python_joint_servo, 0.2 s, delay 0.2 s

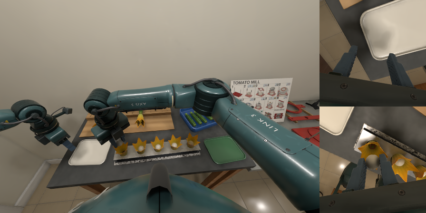R joints 87 -14 -93 81 -92 87 48, 340 167 131, 0 0 -100, 73 -68 -1, 25. L joints 89 86 -103 115 -96 77 0, 353 410 85, 0 0 -100, -50 -87 0, 56. Torso joints 455. Base. Head 0 42. Camera 113 0 529, 74 0 -67, 0 -100 0
right.servo_j([1.520, -0.245, -1.621, 1.405, -1.609, 1.521, 0.831])
right.gripper.move(0.025)
left.servo_j([1.549, 1.503, -1.806, 2.009, -1.684, 1.340, -0.001])
left.gripper.move(0.056)
torso.move(0.455)
base.move(0.000, 0.000, 0.000)
head.move(-0.002, 0.734)

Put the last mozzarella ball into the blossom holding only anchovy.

right.servo_j([1.481, -0.248, -1.662, 1.398, -1.640, 1.483, 0.832])
right.gripper.move(0.035)
